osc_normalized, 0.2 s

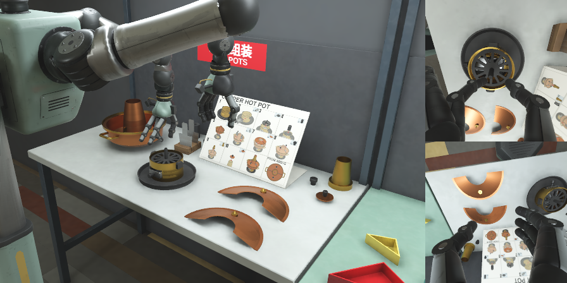R 459 -332 327, 1 1 -100, 5 100 1, 69, tips 0 -44 145, 23 43 147, 0 42 147, -23 43 147. L 535 -23 165, -1 0 -100, 100 -3 -1, 32, tips 0 26 145, 23 -102 129, 0 -24 147, -23 -102 129. Base. Camera -455 -992 748, 73 55 -40, 60 -80 1

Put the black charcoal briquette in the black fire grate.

[0.012, 0.009, -0.002, 0.000, 0.000, 0.000, -0.11, 0.000, 0.000, 0.000, 0.000, 0.000, 0.000, 0.000, 0.000, 0.000, 0.000, 0.000, 0.000, 0.010, 0.008, -0.006, 0.000, 0.000, 0.000, 0.49, 0.000, 0.000, 0.000, 0.000, 0.000, 0.000, 0.000, 0.000, 0.000, 0.000, 0.000, 0.000, 0.181, 0.135, 0.002]
